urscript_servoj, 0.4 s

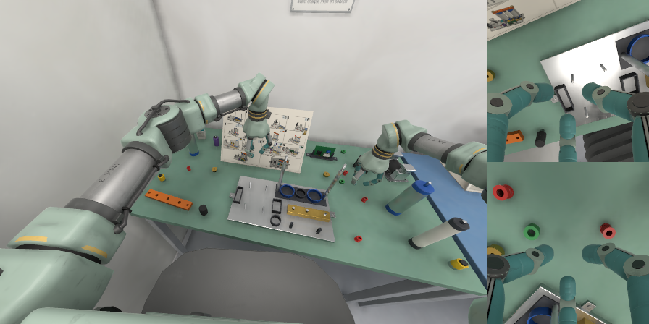R joints 87 53 -104 66 -111 88 -13, 557 -465 946, 0 0 -100, -100 0 0, 34, tips 0 -25 147, 22 13 147, -21 12 147. L joints 89 2 -84 58 -132 116 -73, 594 -20 1060, 0 0 -100, 0 -100 0, 34, tips 0 25 146, 21 -13 146, -21 -13 146. Torso joints 456. Base. Camera 109 -1 1494, 70 4 -72, 5 -100 0
servoj([1.5168, 0.9193, -1.8213, 1.1461, -1.9336, 1.5352, -0.2341]) # right
rq_move(194) # right
set_thumb([0.000, -0.025, 0.147]) # right
set_index([0.022, 0.013, 0.147]) # right
set_middle([-0.021, 0.012, 0.147]) # right
servoj([1.5577, 0.0297, -1.4672, 1.0073, -2.3108, 2.0161, -1.2661]) # left
rq_move(194) # left
set_thumb([0.000, 0.025, 0.146]) # left
set_index([0.021, -0.013, 0.146]) # left
set_middle([-0.021, -0.013, 0.146]) # left
set_torso([0.456])
set_base([0.000, 0.000, 0.0000])

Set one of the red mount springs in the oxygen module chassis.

servoj([1.5260, 0.9313, -1.8232, 1.1803, -1.9447, 1.5375, -0.2107]) # right
rq_move(193) # right
set_middle([-0.022, 0.012, 0.147]) # right
servoj([1.5580, 0.0481, -1.4624, 1.0448, -2.3122, 2.0196, -1.2493]) # left
rq_move(192) # left
set_index([0.021, -0.013, 0.147]) # left
set_middle([-0.021, -0.013, 0.147]) # left
set_base([0.052, -0.061, 0.0753])
